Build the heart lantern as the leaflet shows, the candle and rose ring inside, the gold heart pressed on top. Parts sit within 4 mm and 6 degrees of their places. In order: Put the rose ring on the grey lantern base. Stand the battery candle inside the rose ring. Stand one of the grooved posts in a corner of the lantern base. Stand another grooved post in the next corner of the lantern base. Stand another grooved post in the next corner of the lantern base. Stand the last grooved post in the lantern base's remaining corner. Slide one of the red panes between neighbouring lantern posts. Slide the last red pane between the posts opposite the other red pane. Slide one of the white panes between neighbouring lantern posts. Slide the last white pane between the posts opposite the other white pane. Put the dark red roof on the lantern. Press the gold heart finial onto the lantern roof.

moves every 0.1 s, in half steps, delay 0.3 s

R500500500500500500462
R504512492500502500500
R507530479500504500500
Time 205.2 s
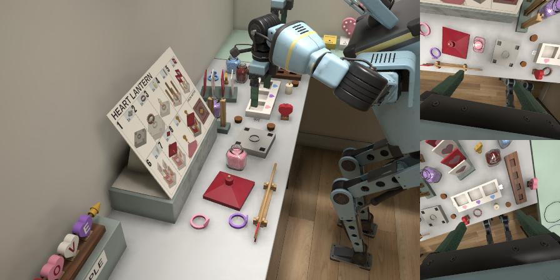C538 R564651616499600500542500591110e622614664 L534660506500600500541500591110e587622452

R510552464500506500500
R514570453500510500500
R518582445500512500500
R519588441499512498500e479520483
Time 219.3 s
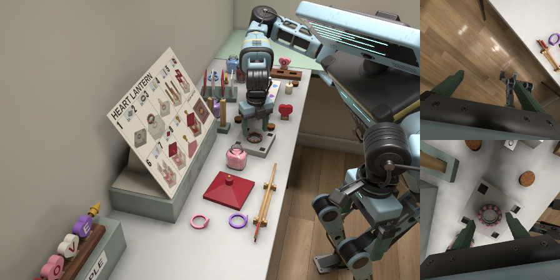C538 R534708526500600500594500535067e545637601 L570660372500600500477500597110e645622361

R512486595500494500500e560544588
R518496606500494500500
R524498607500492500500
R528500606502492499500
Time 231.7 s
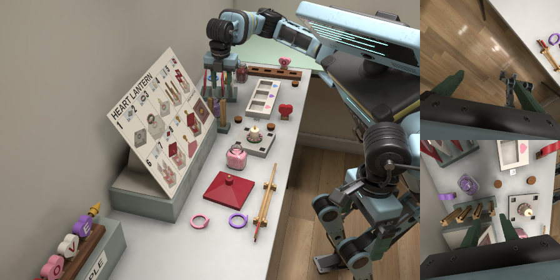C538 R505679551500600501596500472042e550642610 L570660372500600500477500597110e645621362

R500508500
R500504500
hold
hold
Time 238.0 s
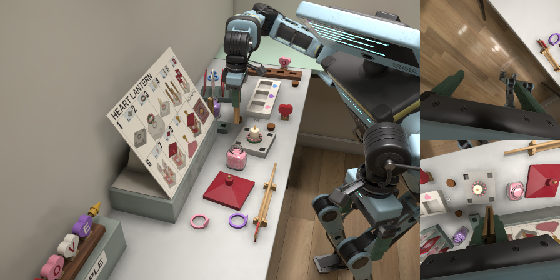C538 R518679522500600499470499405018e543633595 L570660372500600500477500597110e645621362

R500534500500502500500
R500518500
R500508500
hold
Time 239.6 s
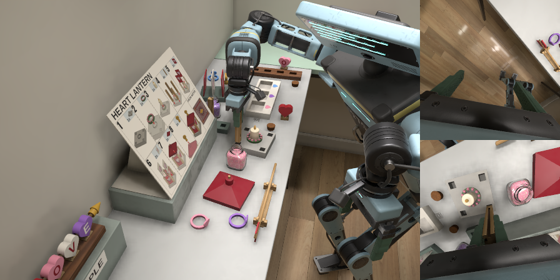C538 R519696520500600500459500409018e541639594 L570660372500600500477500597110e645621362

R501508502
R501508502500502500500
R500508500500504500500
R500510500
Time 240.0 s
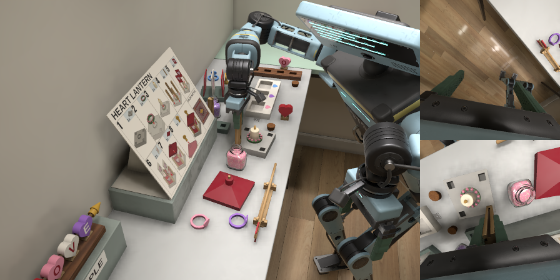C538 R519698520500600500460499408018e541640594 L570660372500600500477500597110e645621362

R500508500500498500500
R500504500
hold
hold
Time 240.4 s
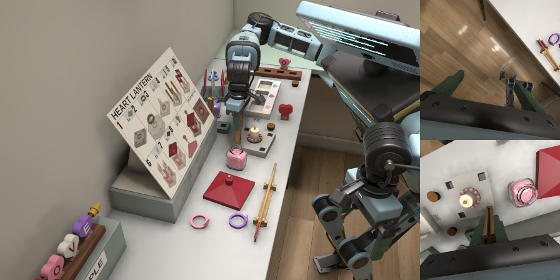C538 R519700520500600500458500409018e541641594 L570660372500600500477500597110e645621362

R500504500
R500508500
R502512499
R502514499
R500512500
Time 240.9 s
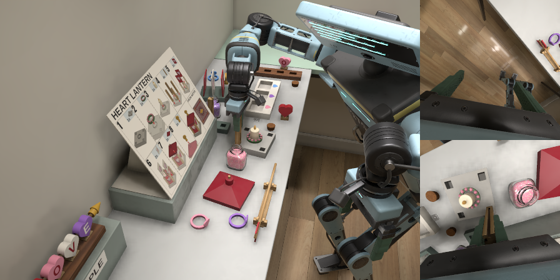C538 R519701520499600500459499409018e540641594 L570660372500600500477500597110e645621362

R500510500
R500506500
hold
hold
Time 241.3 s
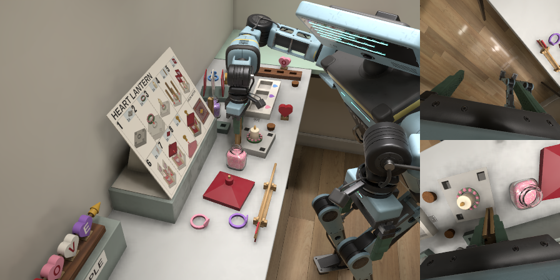C538 R519704520499600500459499409018e540643594 L570660372500600500477500597110e645621362

R500506500500500500512
hold
hold
hold
hold
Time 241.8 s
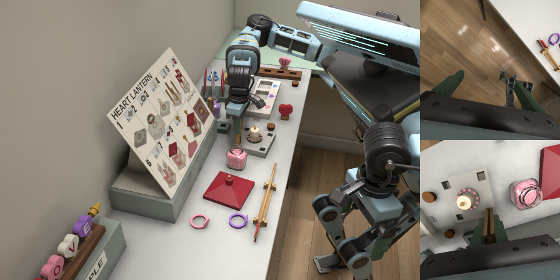C538 R519704520499600500459499409028e540643594 L570660372500600500477500597110e645621362

hold
hold
hold
hold
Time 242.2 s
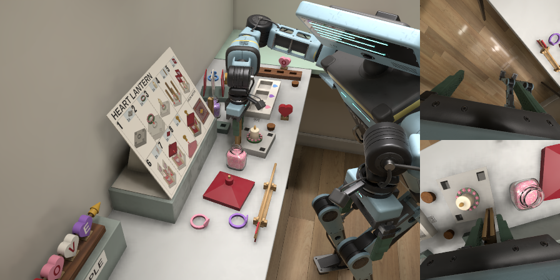C538 R519704520499600500459499409030e540643594 L570660372500600500477500597110e645621362

R500478500499500498503
R500452500
R497426502500504500500e509462498
R495414507502508499500e512456498
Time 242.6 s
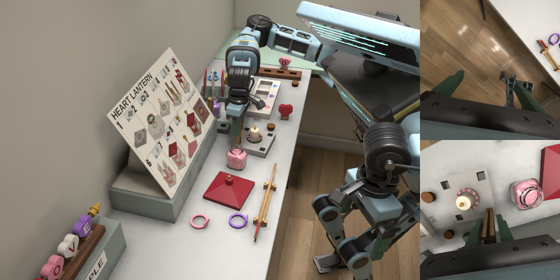C538 R519704520499600500459499409030e540643594 L570660372500600500477500597110e645621362

R490420516500520497500e514462504
R483434524498532497500e514474512
R476448534498544497500
R471462544499554496500
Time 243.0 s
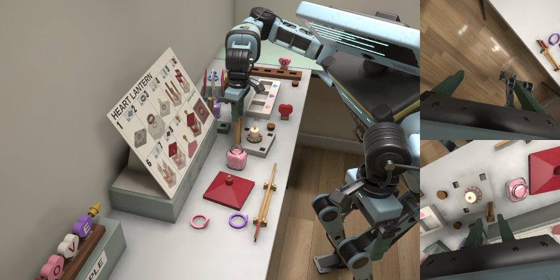C538 R518686522501600500452500412033e543634595 L570660372500600500477500597110e645621362

R469470545496556495500
R468474543495556497500
R468474543496556498500
R468474543498558497500
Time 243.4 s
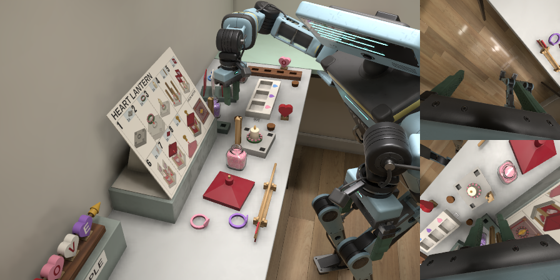C538 R513677529503600497427500432033e545632598 L570660372500600500477500597110e645621362

R468474543496556498500
R467474545496556498500
R467476545497556500500e517492518
R468482543496556501500e515490516
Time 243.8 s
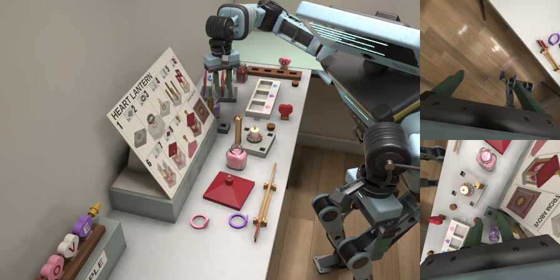C538 R506671539503600492405500469033e549632603 L570660372500600500477500597110e645621362

R472496538496548501500
R475514533497538500500
R481536521498526501500
R489552512498514501500
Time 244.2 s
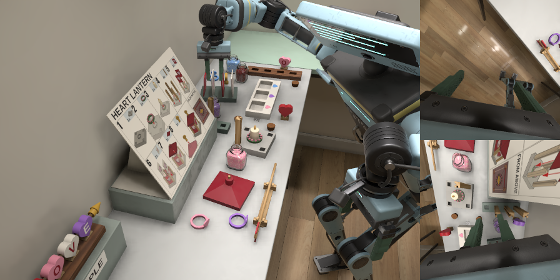C538 R498667548499599488401500511033e552630607 L570660372500600500477500597110e645621362

R495556504
R498548501
R500536500
R500526500
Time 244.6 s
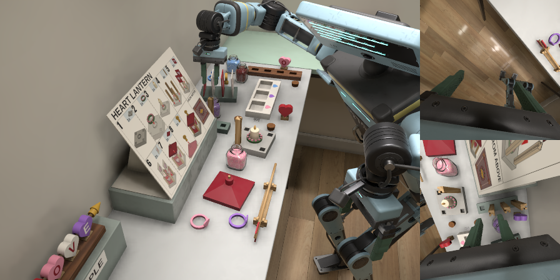C538 R495675552496599486404500528033e553634610 L570660372500600500477500597110e645621362

R500516500
R500508500
hold
hold
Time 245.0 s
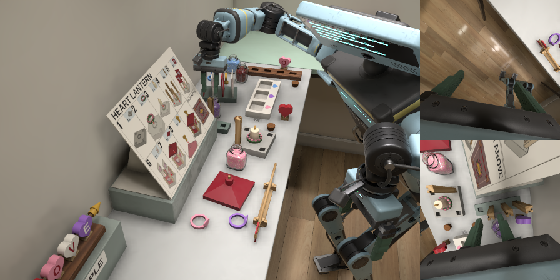C538 R495683552496599486404500528033e553637612 L570660372500600500477500597110e645621362

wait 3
R498510501500502500500
R497520500501504502500
R497530500
R498536501500502500500
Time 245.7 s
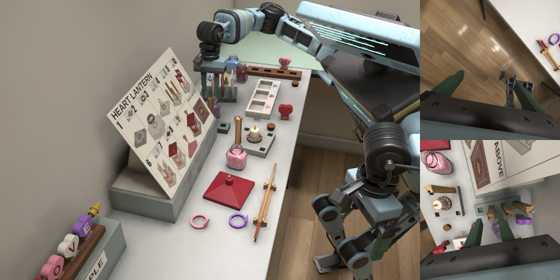C538 R495683552496599486404500528033e553638612 L570660372500600500477500597110e645621362

R498538501500502500500
R498538501e498508501
R500538500e498508501
R500536500e498510501
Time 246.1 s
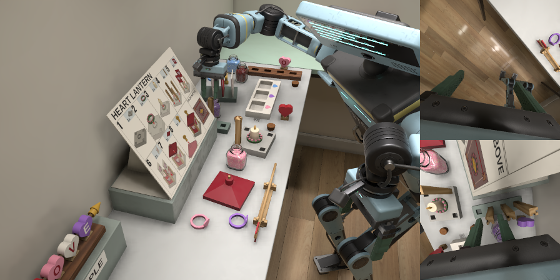C538 R494689552496599487405500530033e553640612 L570660372500600500477500597110e645621362

R501534502
R501528502
R500520500
R499516498
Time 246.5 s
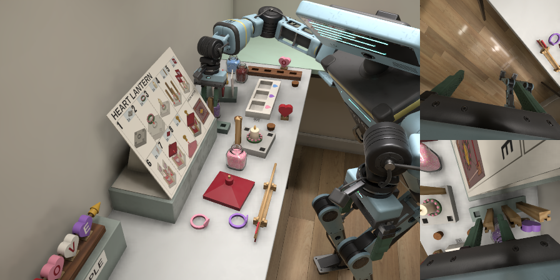C538 R494698552495599487405500530033e552643613 L570660372500600500477500597110e645621362

R500512500501500502500
R500506500
R500502500
hold
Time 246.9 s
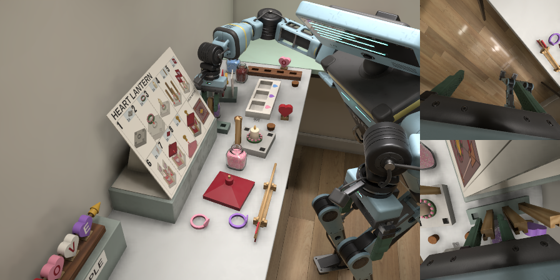C538 R494702552495599487405500530033e552644613 L570660372500600500477500597110e645621362

hold
R500500500500500500467
hold
hold
hold
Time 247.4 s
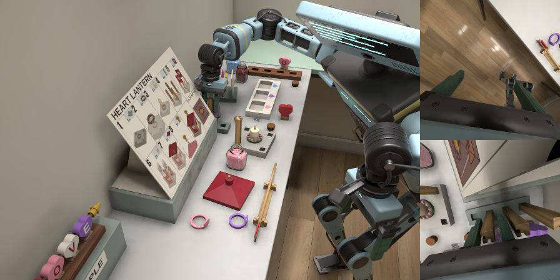C538 R494703552495599487405499530033e552644613 L570660372500600500477500597110e645621362

hold
hold
hold
R500490500
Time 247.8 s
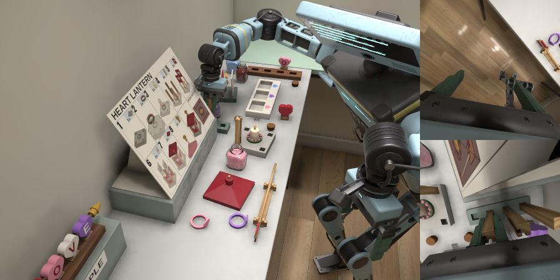C538 R494703552495599487405499530018e552644613 L570660372500600500477500597110e645621362

R500478500
R500466500
R500460500
R500454500
R499452498
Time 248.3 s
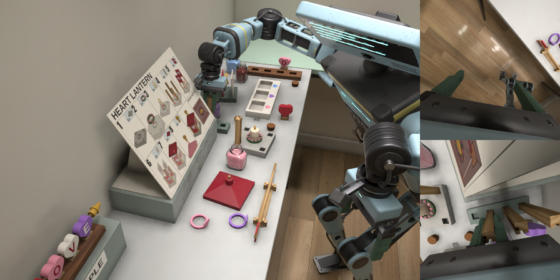C538 R494701552495599487405499530018e552644613 L570660372500600500477500597110e645621362

R499452498499500498500
R500452500e503476495
R502450499
R502448499
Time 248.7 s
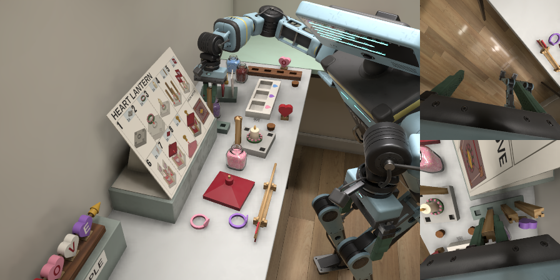C538 R494691552495599487405499530018e553641613 L570660372500600500477500597110e645621362

R502446499
R503442498500498500500
R508442494502494499500
R516444488502488499500
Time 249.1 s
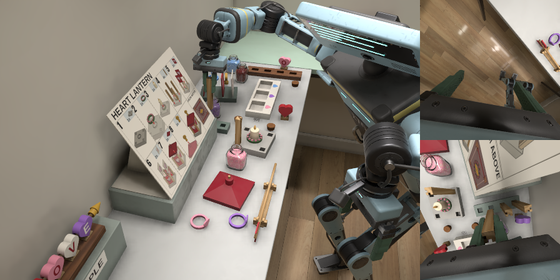C538 R494679552495599487405499530018e553635611 L570660372500600500477500597110e645621362

R528456475500476500500
R543468461500462500500
R553484450500452500500
R558494444499446498500
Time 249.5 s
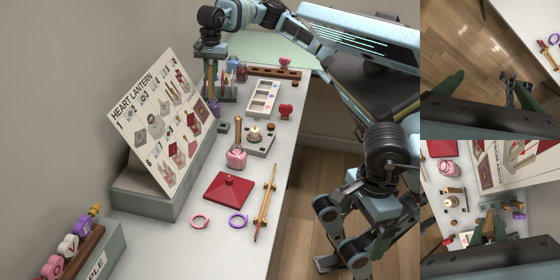C538 R496668551496599487403500526018e553632609 L570660372500600500477500597110e645621362

R561500441499444498500e493490485
R561500441499444498500
R561500441499444498500
R559502443499444498500
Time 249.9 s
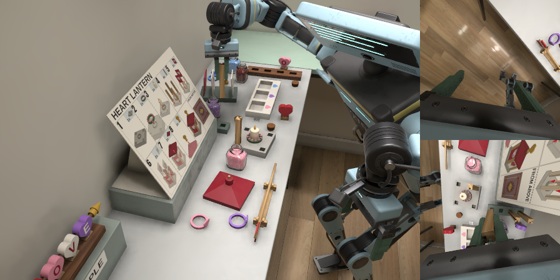C538 R507664541500599487400499491018e552630607 L570660372500600500477500597110e645621362

R560504444499444498500
R560510444500444500500
R559524445500444500500
R556538448499448498500e479504463
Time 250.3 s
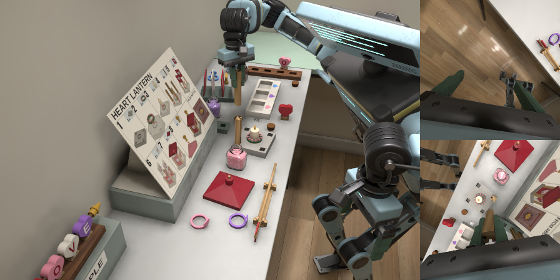C538 R521664528507599488413500450018e549628602 L570660372500600500477500597110e645621362

R548560454499456498500e479512471
R538574464500464500500
R525582477500476500500
R513582487499488498500
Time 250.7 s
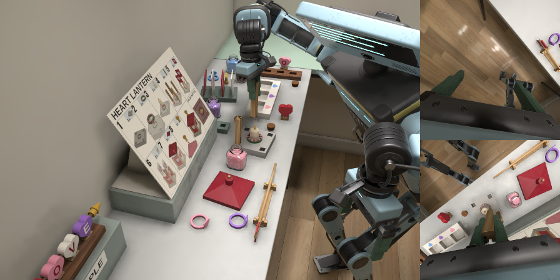C538 R534669516511599492441500419018e545628594 L570660372500600500477500597110e645621362

R506568495
R503550500498498501500
R500532500
R500518500
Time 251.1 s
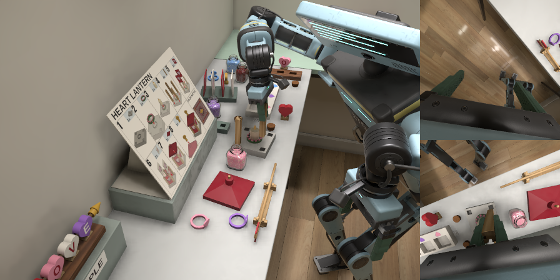C538 R540688510513599495458501409018e540636590 L570660372500600500477500597110e645621362

R500508500
hold
R500500500
hold
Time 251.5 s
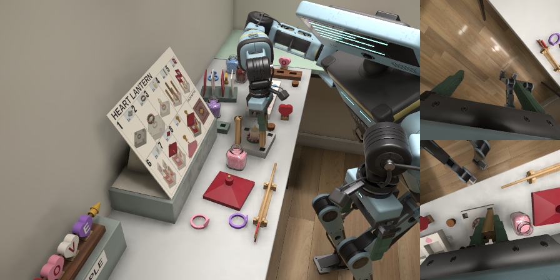C538 R540694510512599494459500409018e539639590 L570660372500600500477500597110e645621362

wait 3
R500506500
R501510502
R502512503
R501510502
R501510502
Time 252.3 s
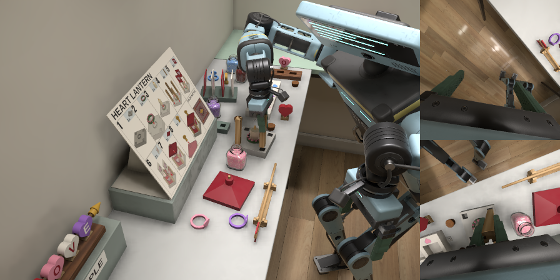C538 R540695510512599494459500409018e539639590 L570660372500600500477500597110e645621362

R500508500
R500506500500498500500
R500508500
R500508500500500500500
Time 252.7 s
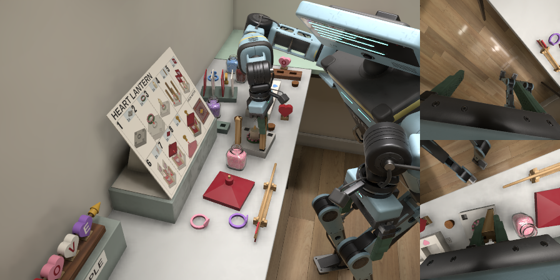C538 R540698511512599494459500409018e539640591 L570660372500600500477500597110e645621362

R500508500500504500500
R500508500500502500500
R500508500
R500504500500498500500
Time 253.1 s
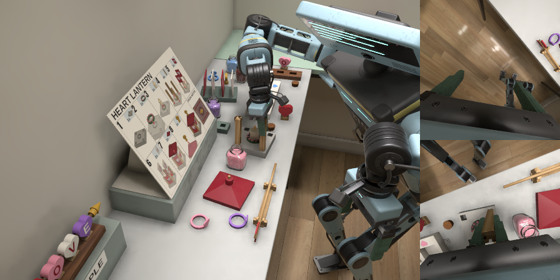C538 R540699511512599494459500409018e539641591 L570660372500600500477500597110e645621362

hold
hold
R500504500
R500508500e500496497
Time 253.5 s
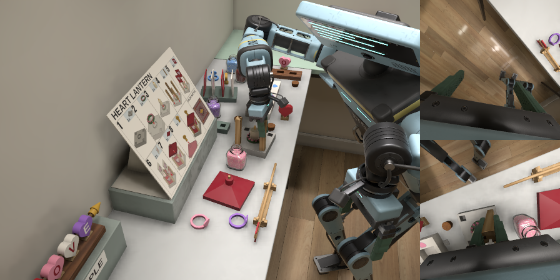C538 R540701511512599494459500409018e539642591 L570660372500600500477500597110e645621362

R500512500
R500514500
R500514500
R500510500
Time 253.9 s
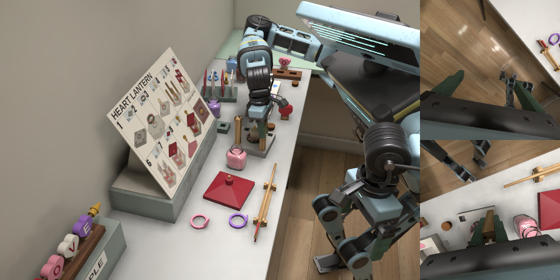C538 R540702511512599494459500409018e539642591 L570660372500600500477500597110e645621362

hold
hold
R500504500500500500512
hold
hold
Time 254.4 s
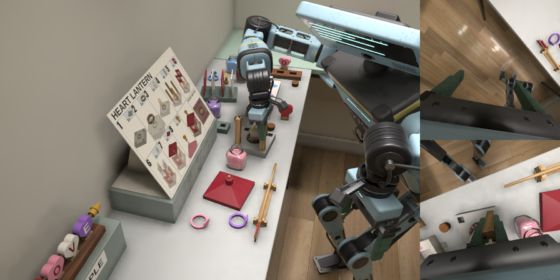C538 R540704511512599494459500409018e539643590 L570660372500600500477500597110e645621362

hold
hold
hold
hold
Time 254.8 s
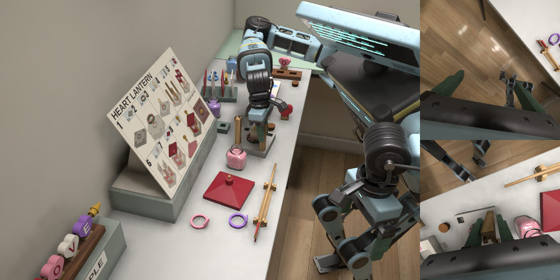C538 R540704511512599494459500409030e539643590 L570660372500600500477500597110e645621362

hold
hold
hold
hold
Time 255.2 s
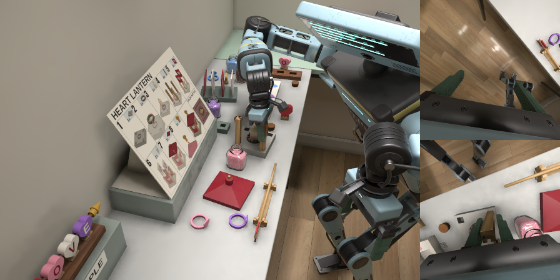C538 R540704511512599494459500409030e539643590 L570660372500600500477500597110e645621362

hold
hold
hold
hold
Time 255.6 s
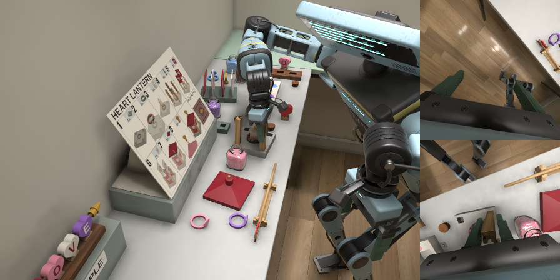C538 R540704511512599494459500409030e539643590 L570660372500600500477500597110e645621362

hold
R500476500500500500503
R500450500
R497428502500502500500
